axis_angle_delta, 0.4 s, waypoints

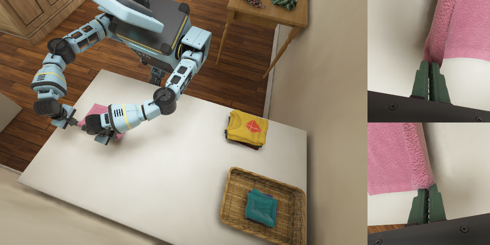R 627 -174 88, -16 -1 -99, 98 13 -16, 4. L 600 57 89, -15 -2 -99, -98 -12 15, 4. Base. Camera 776 510 969, -43 -17 -88, -45 89 5

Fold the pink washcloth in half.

right position: -1.9 -0.8 1.6; rotation: 0.06 -1.00 0.00 5.3; gripper: 0.1
left position: -2.1 -0.6 1.5; rotation: 0.07 -1.00 0.00 4.9; gripper: 0.5
